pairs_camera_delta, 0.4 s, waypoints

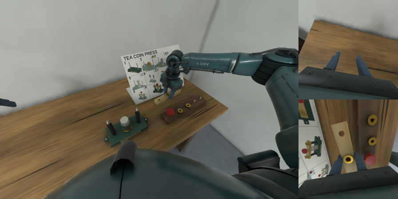R 109 -27 574, 0 69 73, 61 57 -54, 36. L -566 29 379, -29 20 94, 86 -37 34, 50. Base. Head -11 46. Camera 500, 0 -69 -72

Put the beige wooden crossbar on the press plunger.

R: position x=-79 y=+75 z=-123 rotation rx=-0.3 ry=+2.7 rz=+2.6 grip=-36 | L: position x=+0 y=+0 z=+0 | base forward=+0 left=+0 turn_left=+0.0 | head pan=+0.1 tilt=+0.0
